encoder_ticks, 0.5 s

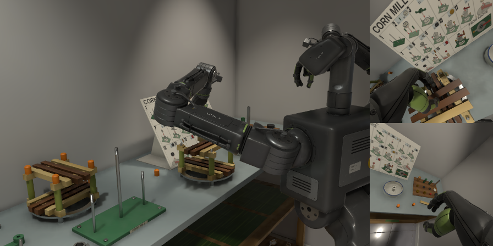R joints 136 64 -85 111 97 -103 52, 383 -293 305, -1 0 -100, 99 -10 -1, 33, tips 15 23 125, 24 70 125, 6 70 125, -10 41 66, -21 39 59. L joints 112 37 -90 95 95 -99 80, 469 146 160, -37 -15 -92, -85 -35 40, 28, tips 15 -25 124, 24 -69 125, 6 -68 125, -10 -40 64, -22 -39 58. Torso joints 260. Base. Camera -591 905 545, 81 -52 -26, -54 -84 -2
3598,2781,1077,3315,3147,870,2640,33,15,23,125,24,70,125,6,70,125,-10,41,66,-21,39,59,3322,2465,1023,3128,3133,920,2958,28,15,-25,124,24,-69,125,6,-68,125,-10,-40,64,-22,-39,58,260,0,0,2048

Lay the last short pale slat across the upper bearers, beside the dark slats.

3585,2789,1072,3314,3136,886,2625,33,15,23,124,24,70,125,6,70,125,-10,41,66,-21,38,59,3340,2464,1019,3125,3141,919,2950,32,15,-23,124,24,-71,125,6,-70,125,-10,-40,66,-21,-39,59,260,0,0,2048
